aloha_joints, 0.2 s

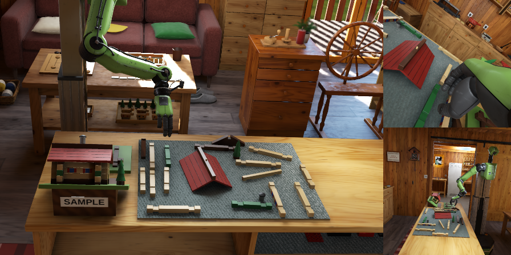R joints -25 46 99 -80 110, 282 -530 115, 3 -11 -99, -2 -99 11, 26, tips 15 26 124, 24 68 126, 6 67 125, -10 40 66. Torso joints 891. Base. Camera 82 -2126 1036, 16 86 -49, 99 -14 8
[-0.435, 0.808, 1.726, -1.403, 1.916, 0.27, 0.015, 0.026, 0.124, 0.024, 0.068, 0.126, 0.006, 0.067, 0.125, -0.010, 0.040, 0.066, 0.891, 0.000, 0.000, 0.000]

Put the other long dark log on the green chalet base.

[-0.433, 0.806, 1.725, -1.402, 1.914, 0.27, 0.015, 0.026, 0.124, 0.024, 0.068, 0.125, 0.006, 0.067, 0.125, -0.010, 0.040, 0.065, 0.891, 0.008, 0.000, 0.000]
